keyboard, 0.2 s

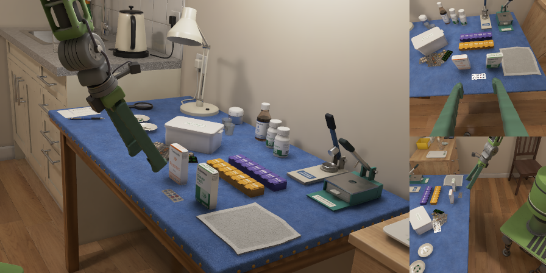R -121 462 1122, 41 85 32, 61 0 -79, 96. Camera 596, 2 34 94, 100 -6 0

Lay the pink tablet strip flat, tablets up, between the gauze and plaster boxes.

esc
